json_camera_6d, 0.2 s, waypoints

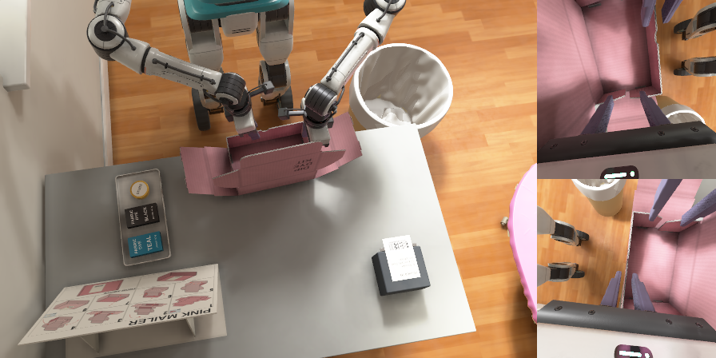R -42 -139 1358, 19 29 94, 20 92 -32, 24. L 117 -97 1350, -2 34 94, -20 -92 33, 61. Base. Camera 2083, 2 -33 -94
{"right": {"position": [-0.042, -0.139, 1.358], "rotation": [0.961, -0.251, -0.113, 0.203, 0.924, -0.323], "gripper": 0.024}, "left": {"position": [0.117, -0.097, 1.350], "rotation": [-0.980, 0.178, -0.087, -0.197, -0.922, 0.334], "gripper": 0.061}, "base": [0.000, 0.000, 0.000]}

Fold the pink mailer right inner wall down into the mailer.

{"right": {"position": [-0.053, -0.149, 1.338], "rotation": [0.964, -0.201, -0.176, 0.121, 0.917, -0.381], "gripper": 0.024}, "left": {"position": [0.118, -0.096, 1.357], "rotation": [-0.979, 0.183, -0.086, -0.201, -0.925, 0.323], "gripper": 0.062}, "base": [0.000, 0.000, 0.000]}
